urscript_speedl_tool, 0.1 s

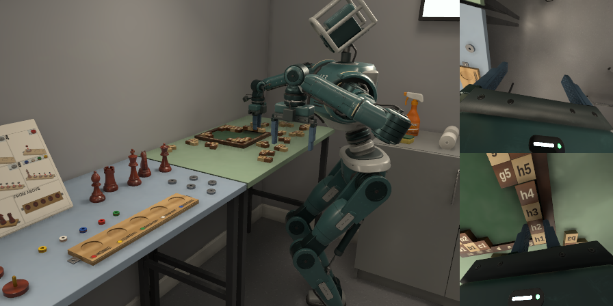R 147 525 2058, 0 100 0, 53 0 85, 28. L 198 360 1213, 0 100 -1, 84 0 -54, 110. Base. Camera 1373, 1 31 95, 100 -2 0

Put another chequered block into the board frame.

speedl(in_tool([0.005, 0.002, 0.018, 0.00, 0.00, 0.00]), a=5) # right
rq_move(215) # right
speedl(in_tool([0.000, 0.000, 0.000, 0.00, 0.00, 0.00]), a=5) # left
rq_move(0) # left
set_base([0.000, 0.000, 0.00])
